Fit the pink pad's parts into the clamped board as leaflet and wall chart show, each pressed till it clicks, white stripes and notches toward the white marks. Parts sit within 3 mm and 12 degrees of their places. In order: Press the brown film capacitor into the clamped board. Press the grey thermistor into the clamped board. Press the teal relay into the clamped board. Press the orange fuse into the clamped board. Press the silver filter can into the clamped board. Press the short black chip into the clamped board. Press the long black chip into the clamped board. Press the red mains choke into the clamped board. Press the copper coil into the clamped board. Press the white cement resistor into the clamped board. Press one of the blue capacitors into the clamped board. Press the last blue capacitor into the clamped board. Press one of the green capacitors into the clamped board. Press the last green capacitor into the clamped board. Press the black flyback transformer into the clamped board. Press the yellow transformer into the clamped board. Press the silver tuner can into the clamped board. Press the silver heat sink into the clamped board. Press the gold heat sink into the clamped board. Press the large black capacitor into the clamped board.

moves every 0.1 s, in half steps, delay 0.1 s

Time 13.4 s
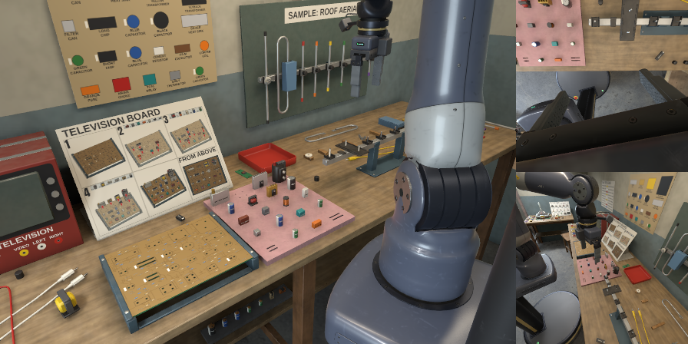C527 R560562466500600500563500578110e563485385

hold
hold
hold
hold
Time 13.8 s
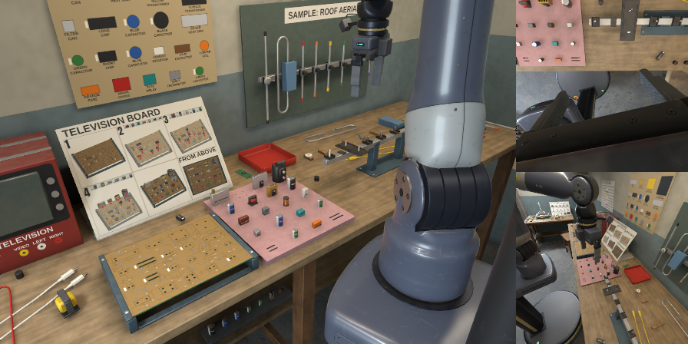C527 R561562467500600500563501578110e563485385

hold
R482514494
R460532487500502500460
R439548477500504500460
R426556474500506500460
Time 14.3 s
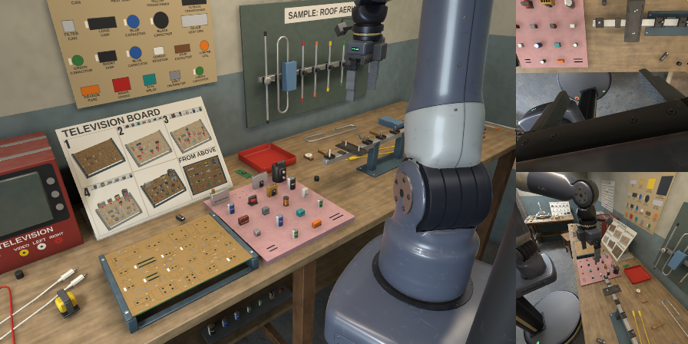C527 R555567465500600500564500577100e562485385

R420560473500508500460
R420562471500508502460
R419564469500508502460
R420564471500510502500
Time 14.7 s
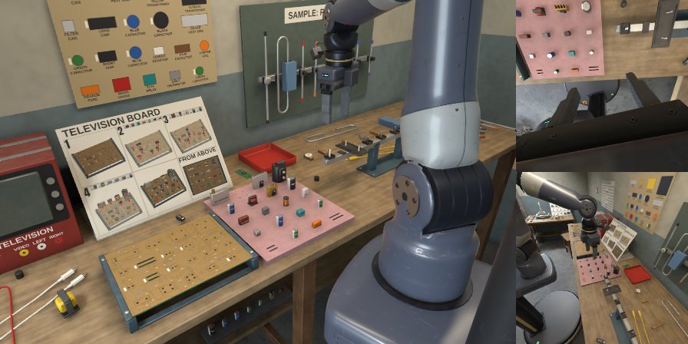C527 R538580459500600500568500573064e558485387

R420564471500510502500
R420562471500510502500
R420562471500510500500
R420562473500510500500
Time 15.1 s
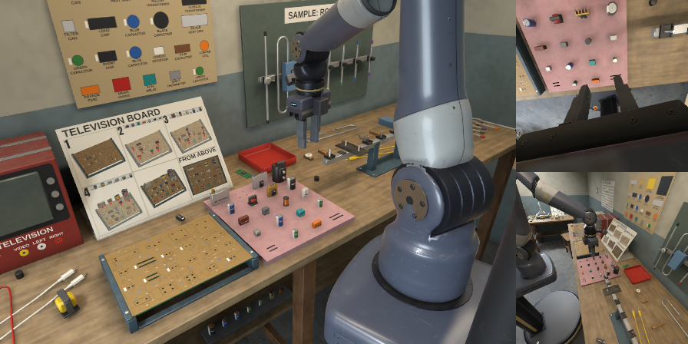C527 R520594452500600500574500568038e550488392

R420564471500510502500
R418564472500510502500
R420562473500510502500
R418564474500508502500
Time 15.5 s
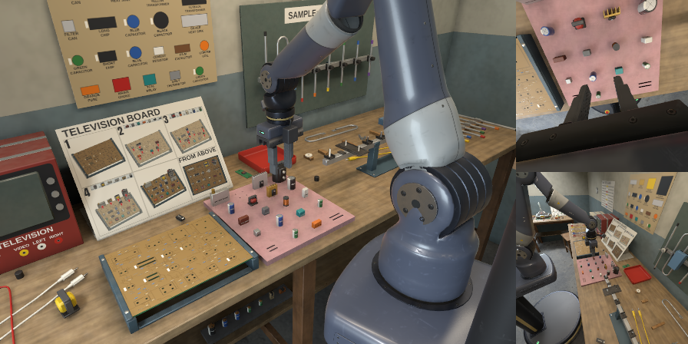C527 R502609446501600500579500562038e538493399

R422564473500506502500
R429562475498506502500
R442556478
R458550485500504502500
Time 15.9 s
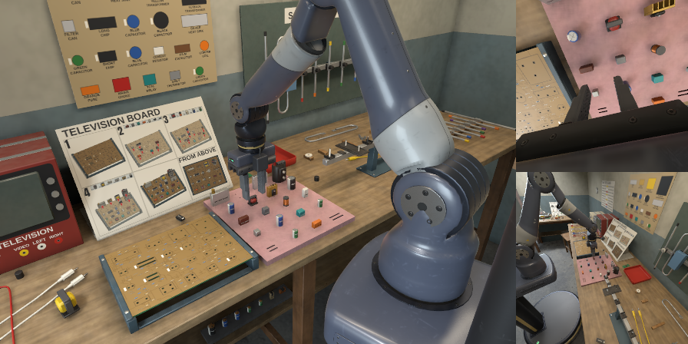C527 R486623440500600499582500558038e524501403

R475538491
R491524498
R500512500
hold
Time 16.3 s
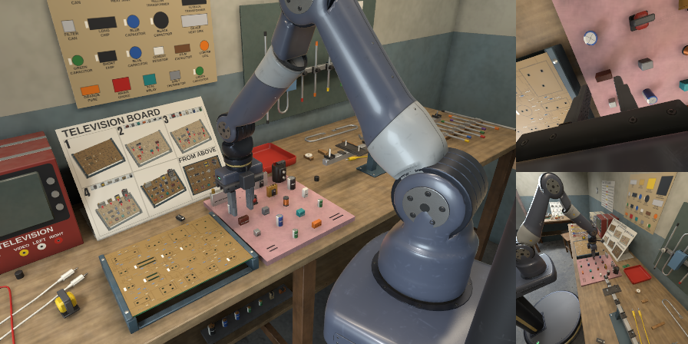C527 R481630439500600500582500557038e520505405

hold
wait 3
R504498499
hold
hold
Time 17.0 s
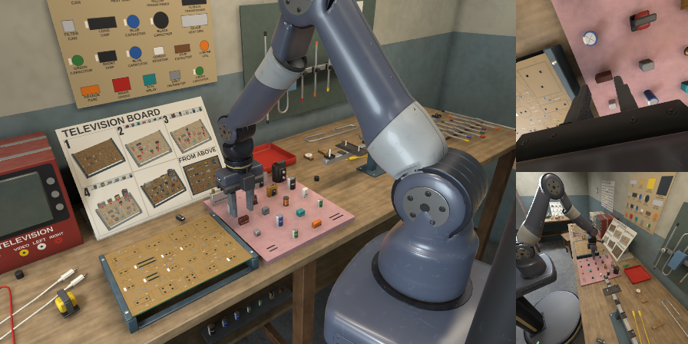C527 R481630439500600500582500557038e520505405

hold
R501502504
R504504507
R503510505
R502514502
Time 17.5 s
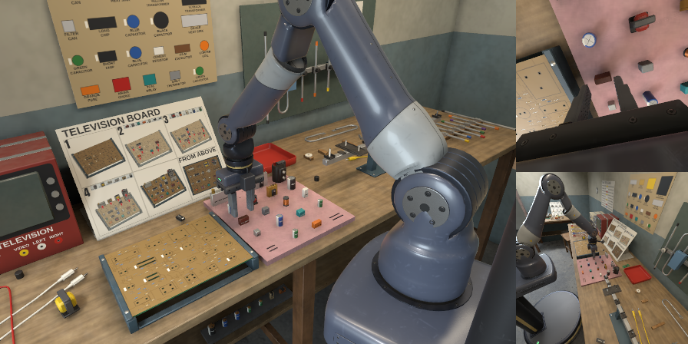C527 R482631440500600500582500557038e519506406

R502520500
R502524500
R502524500
R502518500
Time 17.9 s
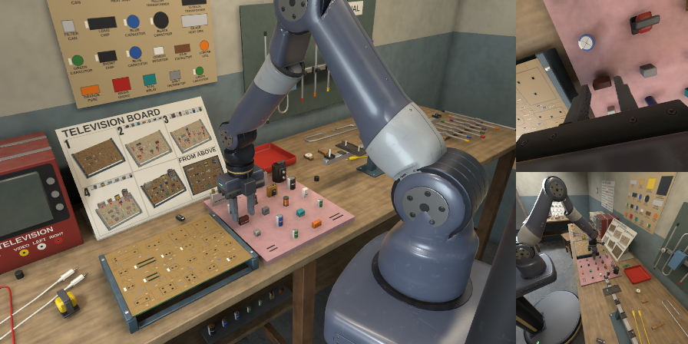C527 R482636440500600500582500557038e517508409

R502510500
R502506500
hold
hold
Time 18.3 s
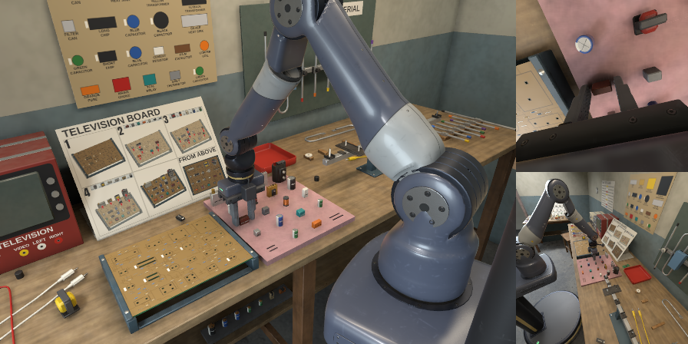C527 R482639440500600500582500557038e516510409

R502498500500500500462
hold
hold
hold
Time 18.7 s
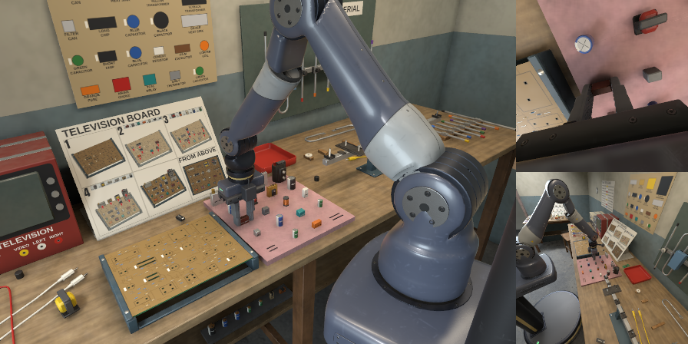C527 R482639440500600500582500557027e516509409

hold
hold
R500474500
R499450494
R487440470
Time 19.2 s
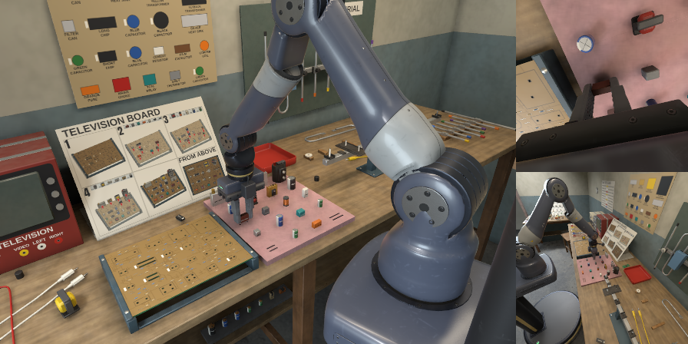C527 R481633440500600500582500557027e519506407

R473448443
R459466421
R454484408
R453492404
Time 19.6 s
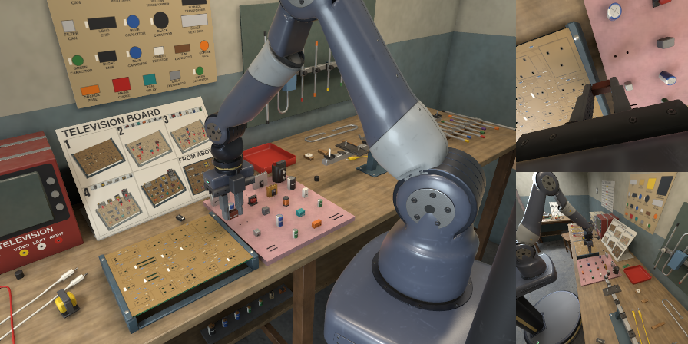C527 R473626424500600500582500557027e518501396

R454492406
R464500424
R473512445
R487520470
